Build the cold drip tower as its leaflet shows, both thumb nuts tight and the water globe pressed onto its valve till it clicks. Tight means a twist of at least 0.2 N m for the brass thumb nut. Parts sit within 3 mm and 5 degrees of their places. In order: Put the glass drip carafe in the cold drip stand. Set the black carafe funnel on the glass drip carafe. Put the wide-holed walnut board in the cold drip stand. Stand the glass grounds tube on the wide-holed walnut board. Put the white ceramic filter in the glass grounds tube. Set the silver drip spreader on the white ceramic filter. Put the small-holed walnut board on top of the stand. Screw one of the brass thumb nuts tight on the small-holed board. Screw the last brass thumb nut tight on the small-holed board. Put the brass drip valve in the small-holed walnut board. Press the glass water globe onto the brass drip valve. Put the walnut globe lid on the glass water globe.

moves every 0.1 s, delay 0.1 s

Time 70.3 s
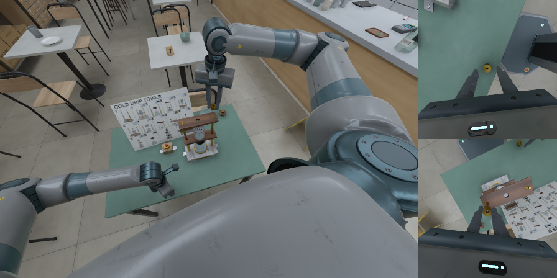C559 R505612360500600500403500524027e589558364 L448689289500600500568500427054e370603264

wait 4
L501499500
Le501497503
hold
hold
hold
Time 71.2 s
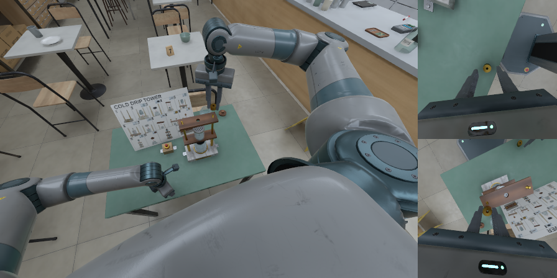C559 R505612360500600500403500524027e589558364 L448690289500600500568500427054e370603264

hold
R500504496
R499508494
R499515492
R499519491
R499520492 L500500499
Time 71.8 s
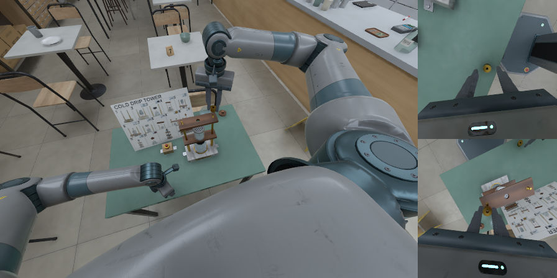C559 R505614359500600500403500524027e589559364 L449690289500600500568500427054e370603264

R500517495
R500514497
R500512498500503500500
R500508499500522500500
R500504499500544500500
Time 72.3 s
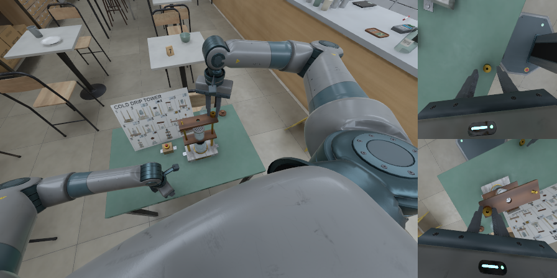C559 R505621357500600500403500525027e589563363 L449690289500600500568500427054e370603264

R500502499500562500500
R500502499500571500500e498504500
R500502499500574500500
R500502499500575500500
R500502499500575500500
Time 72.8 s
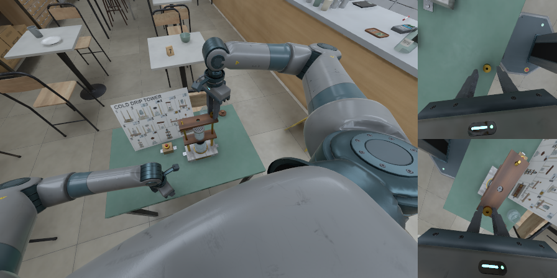C559 R505622357500600500445500584027e589565363 L449690289500600500568500427054e370603265

R501502499500575500500
R501502499500576500500
R501502499500576500500e499506499
R501502499500576500500
R500502498500576500500
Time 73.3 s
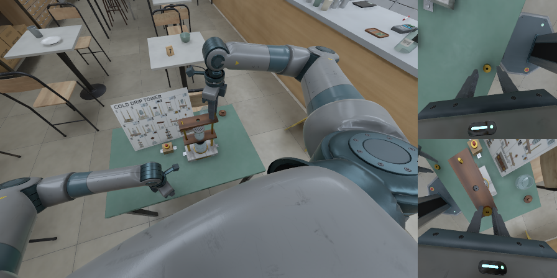C559 R505622358500600500542500591027e589567363 L449690289500600500568500427054e370603265

R500502498500576500500
R500502498500576500500e498505500
R500502498500575500500
R500502498499575500500
R500502498499575500500
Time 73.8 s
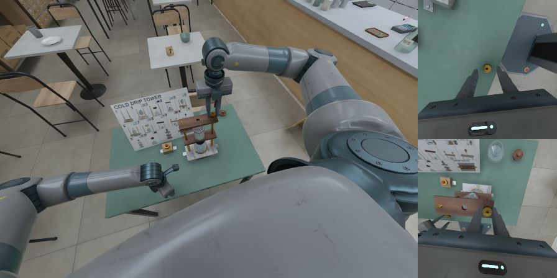C559 R505622358500600500599500512027e588568363 L448690289500600500568500427054e370603265

R500502498500576500500
R500502498500576500500
R500502498500572500500e499506499
R500502498500553500500
R500502498500531500500
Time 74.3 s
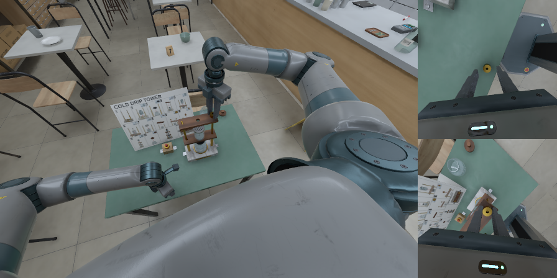C559 R505622357500600500563500423027e588571362 L448690289500600500568500427054e370603265

R500502498500514500500
hold
hold
hold
R500502498499500500510
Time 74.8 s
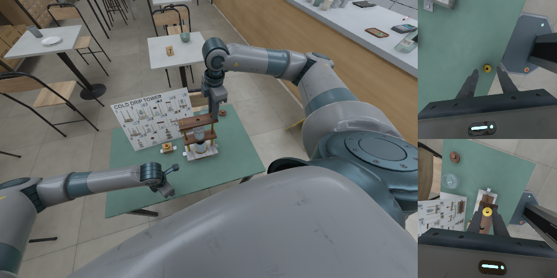C559 R505622357500600500540500408027e588571362 L448690289500600500568500427054e370603265

hold
hold
hold
R500498499501497500500
R500498499501477500500
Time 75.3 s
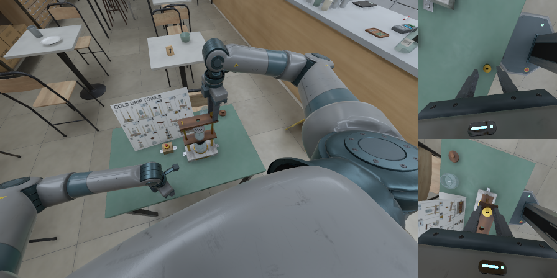C559 R505623357500600499540499408037e588571362 L449690289500600500568500427054e370603264

R500498499500455500500
R500499499500437500500
R500499499500429500500
R500499499500425500500e501494501
R500499499500424500500
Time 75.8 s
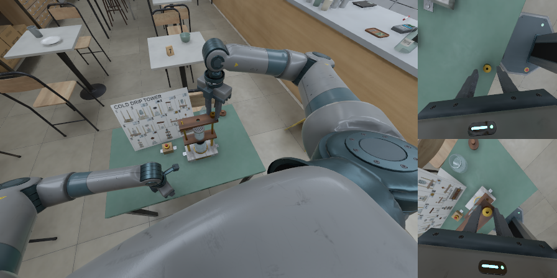C559 R505623357500600500583500444037e588570362 L449690289500600500568500427054e370603264

R500499499500424500500
R500499499500424500500
R500498499500424500500
R500498499500423501500e501493501
R500499498500423500500
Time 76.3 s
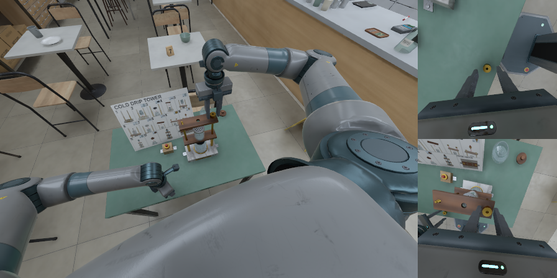C559 R505623357500600500591500542037e588569362 L449690289500600500568500427054e370603264

R500499498500423500500
R499499498500423500500
R499499499500424500500
R500499499500424500500
R500499499500424500500e501494501
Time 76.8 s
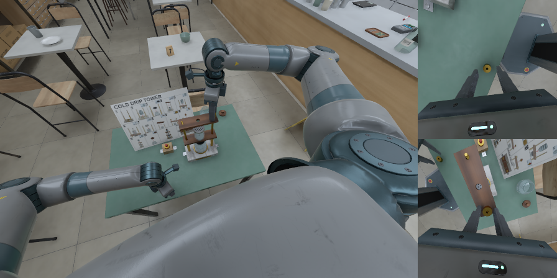C559 R505622357500600500510500599037e589566363 L449690289500600500568500427054e370603264

R500499499500423500500
R500498499500423500500
R500498499500423500500
R500499498500424500500
R500499498500424500500
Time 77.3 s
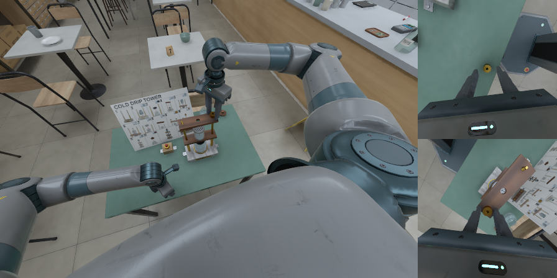C559 R505622357500600500420500559037e589564363 L449690289500600500568500427054e370603264

R500499498500424500500e499494501
R500499499500423500500
R500499499500423500500
R500499499500423500500
R500498499500424500500
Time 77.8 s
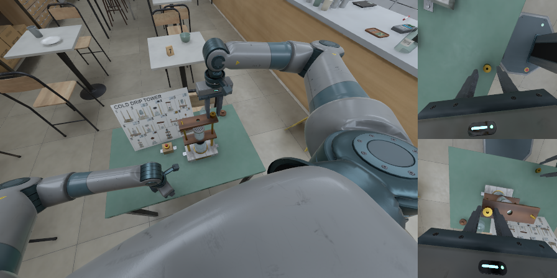C559 R505622357500600500408500461037e589562363 L449690289500600500568500427054e370603264

R500498499500424500500
R500498499501427500500e498495501
R500499499501446500500
hold
hold
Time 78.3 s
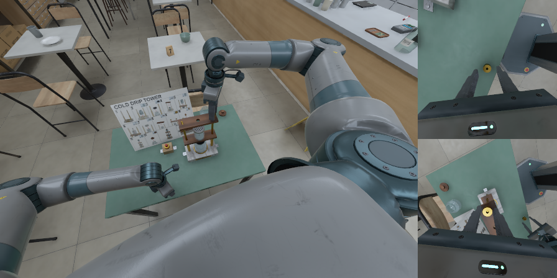C559 R505622357500600500481500402037e590561363 L449690289500600500568500427054e370603264

R499499498500496500474
hold
hold
hold
R499499499500503500500
R499499499500522500500
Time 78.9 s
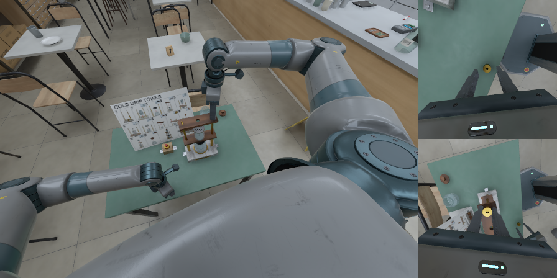C559 R505622357500600500492500400027e589561363 L448690289500600500568500427054e370603264

R499499499500545500500
R499499499500562500500
R500499499500571500500
R500499499500574500500e499502500
R500499499500576500500
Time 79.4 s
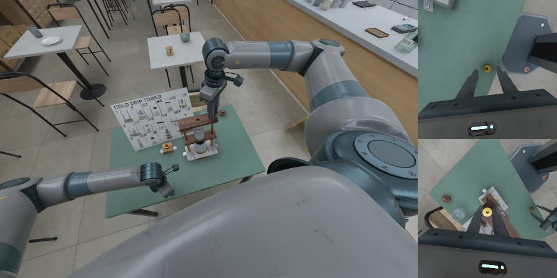C559 R505622357500600500441500419027e589562363 L448690289500600500568500427054e370603264

R500499499500576500500
R500499499500576500500
R500499499500576500500
R500499499500576500500
R500499499500576500500e499503500
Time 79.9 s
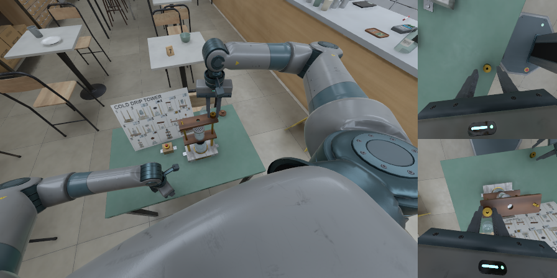C559 R505623357500600500400500509027e589564363 L449690289500600500568500427054e370603264

R500499499500575500500
R500499499500575500500
R501499499500575500500
R501499499500576500500
R501499499500576500500e498502500
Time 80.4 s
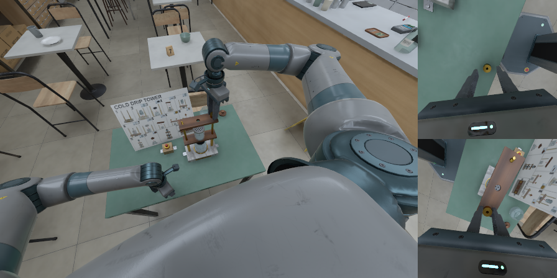C559 R505623357500600500455500589027e589565363 L449690289500600500568500427054e370603264

R501499499500576500500
R501499499500576500500
R501499499500576500500
R501499498500576500500
R501499498500576500500
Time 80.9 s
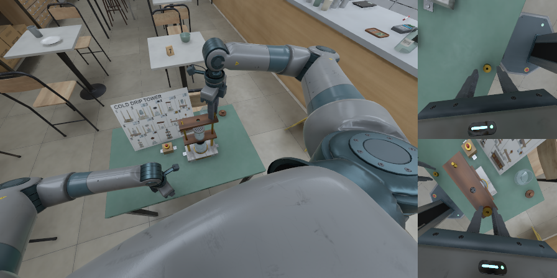C559 R505622357500600500553500585027e589566363 L449690289500600500568500427054e370603264

R501499498500575500500
R501499498500575500500e498503500
R500499498500575500500
R500499498500576500500
R500499498500576500500
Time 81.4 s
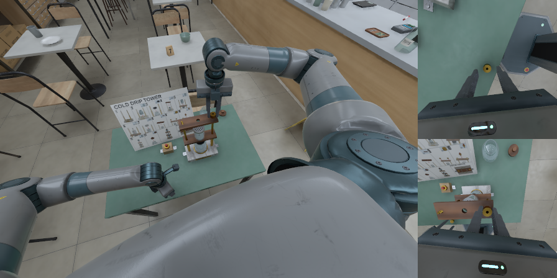C559 R505622357500600500600500499027e589568362 L449690289500600500568500427054e370603264

R500499498500576500500
R500499498500573500500
R500499498500557500500
R500499498500538500510
R500499498500520500509
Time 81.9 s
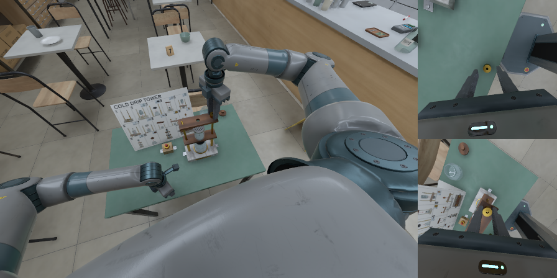C559 R505622357500600500555500417027e588571362 L449690289500600500568500427054e370603264

hold
hold
hold
hold
hold
R499499499500477500500e500496501
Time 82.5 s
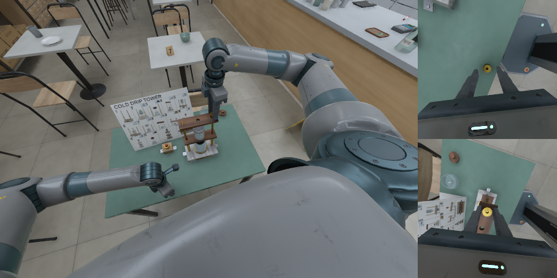C559 R505622357500600500540500408036e588572362 L449690289500600500568500427054e370603264

R499499499500454500500
R500499499500435500500
R500499499500428500500
R500499499500425500500
R500499499500424500500 L500499499
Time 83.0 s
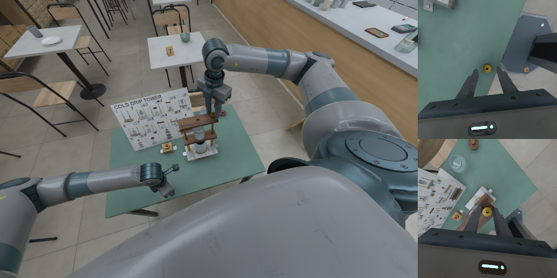C559 R505623357500600500583500444036e588570362 L449690289500600500568500427054e370603264

R500499498500423500500e501494501
R500499498500423500500
R500498498500423500500
R500498499500424500500
R500499499500424500500
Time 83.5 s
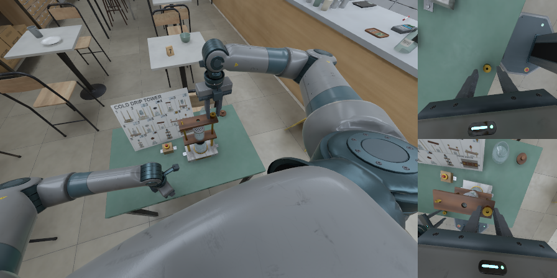C559 R505623357500600500591500542036e588568363 L449690289500600500568500427054e370603264

R500499499500424500500e501495501
R500499499500423500500
R500498499500423500500
R500499499500423500500
R500499498500423500500e500494501
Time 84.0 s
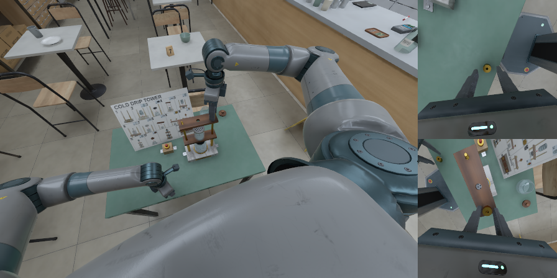C559 R505623357500600500510500599036e589566363 L449690289500600500568500427054e370603264

R500499498500423500500
R499498498500423500500
R499498499500424500500
R500499499500424500500
R500499499500424500500
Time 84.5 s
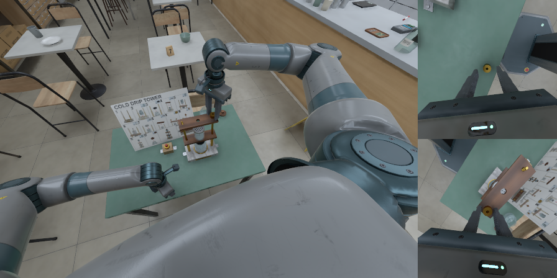C559 R505623357500600500419500559036e589564363 L449690289500600500568500427054e370603264

R500499499500423500500e500495501
R500499499500423500500
R500499499500423500500
R500499499500424500500
R500499499500424500500
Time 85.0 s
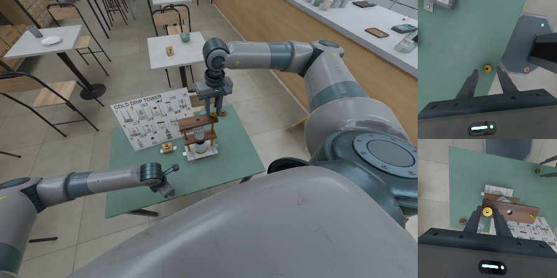C559 R505622357500600500408500461036e589563363 L449690289500600500568500427054e370603264

R500499499501424500500e498495501
R500499498501427500500
R500498498501446500500
hold
R500499499500486500500
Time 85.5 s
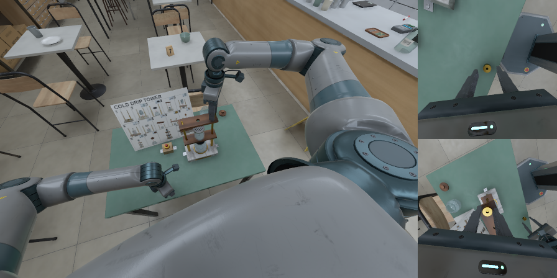C559 R505622357500600500481500402036e590561363 L449690289500600500568500427054e370603264

R500499499500495500475
hold
hold
hold
R500499499500504500500
R500499499500523500500
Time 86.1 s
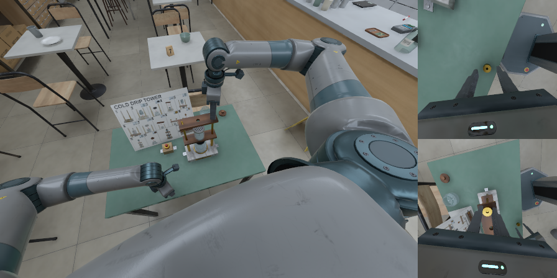C559 R505622357500600500493500400027e590561363 L449690289500600500568500427054e370603264

R500499499500545500500
R500499499500562500500
R500499499500571500500e497503500
R500499499500574500500
R500499499500575500500
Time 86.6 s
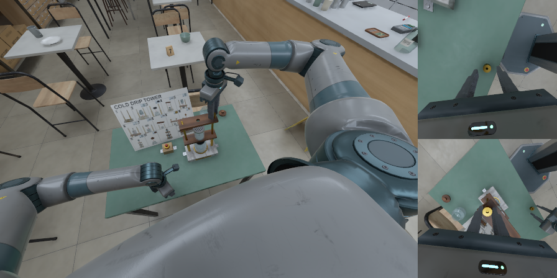C559 R505622357500600500441500419027e590562363 L449690289500600500568500427054e370603264

R500499499500575500500
R500499499500576500500e498503501
R500499499500576500500
R500499499500576500500
R500499499500576500500
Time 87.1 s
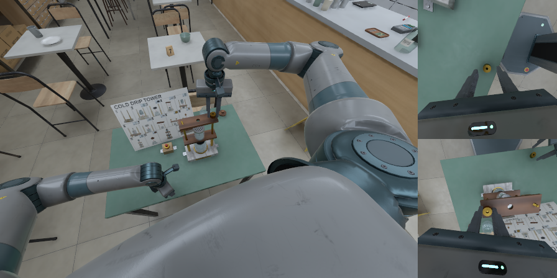C559 R505622357500600500400500508027e589563363 L449690289500600500568500427054e370603265

R500499499500576500500
R500499499500575500500e499502500
R500499499500575500500
R501499499500575500500
R501499499500576500500
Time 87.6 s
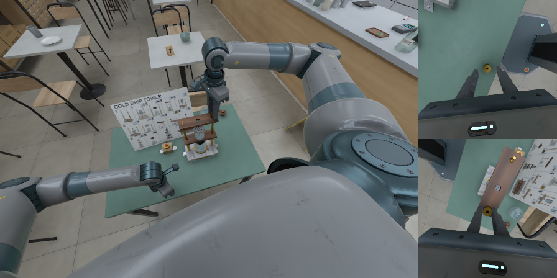C559 R505622357500600500455500589027e589564363 L449689289500600500568500427054e370602264

R501499499500576500500
R501499499500576500500
R501499499500576500500
R501499498500576500500
R501499498500576500500e499504499
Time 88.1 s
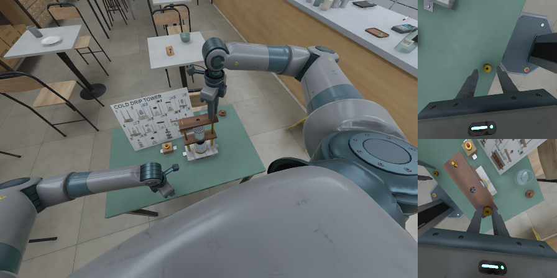C559 R505622357500600500552500585027e589567363 L449690289500600500568500427054e370603264

R500499498500576500500
R500499498500575500500
R500499498500575500500
R500499498500575500500e498504500
R500499498500576500500
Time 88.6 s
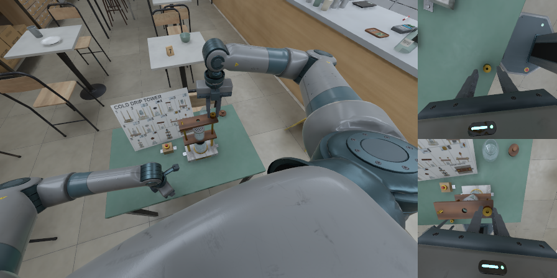C559 R505623357500600500600500500027e588569362 L449690289500600500568500427054e370603264

R500499498500576500500
R500499498500573500500
R500499498500557500500
R500499498500538500510
R500499498500520500500
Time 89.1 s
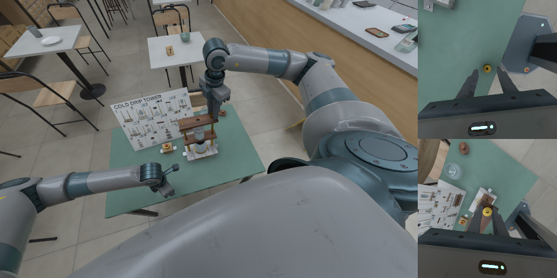C559 R505622357500600500556500417027e588571362 L449690289500600500568500427054e370603264

hold
hold
hold
hold
hold
R500499499500477500500
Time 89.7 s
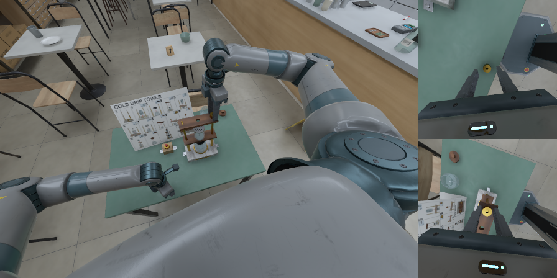C559 R505622357500600500540500408037e588571362 L449690289500600500568500427054e370603264

R500499499500454500500
R500499499500435500500e499492502
R500499499500428500500
R500499499500425500500
R500499499500424500500
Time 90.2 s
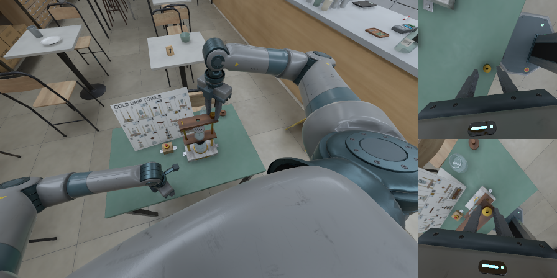C559 R505622357500600500583500444037e588570362 L449690289500600500568500427054e370603264

R500499499501424500500
R500499499501424500500
R500499498500424500500
R500499498500423500500e500493501
R500499498500423500500
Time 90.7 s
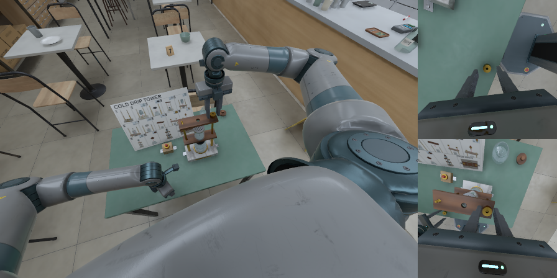C559 R505622357500600500591500542037e588568363 L449690289500600500568500427054e370603264

R499499499500423500500
R499499499500424500500
R500499499500424500500
R500499499500424500500
R500499499500423500500
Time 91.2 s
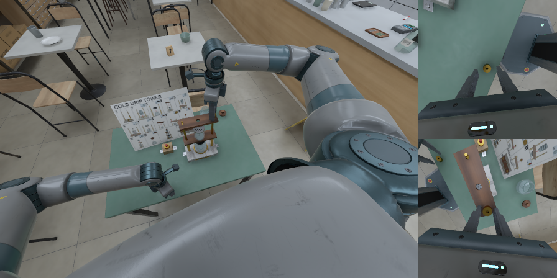C559 R505623357500600500510500599037e589566363 L449690289500600500568500427054e370603264

R500499498500423500500e500494501
R500499498500423500500
R500498499500424500500
R500499499500424500500
R500499499500424500500
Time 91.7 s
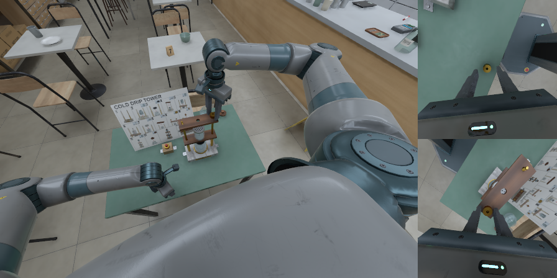C559 R505623357500600500419500559037e589564363 L449690289500600500568500427054e370603264

R500499499500423500500
R500499499500423500500e498495501
R499499499500424500500
R499499499500424500500
R500499499500424500500
